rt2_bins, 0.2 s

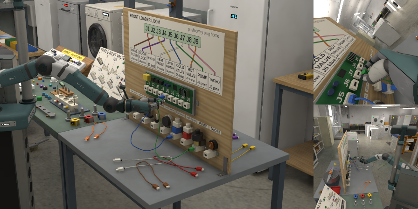R 172 846 262, -45 89 10, 87 46 -16, 5, tips 13 31 124, 16 58 126, 7 45 63. Base. Camera 2314 708 995, -94 5 -33, 6 100 -1

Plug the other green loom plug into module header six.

0 128 128 128 128 128 128 255 128 128 128 128 128 128 128 128 128 111 128 128
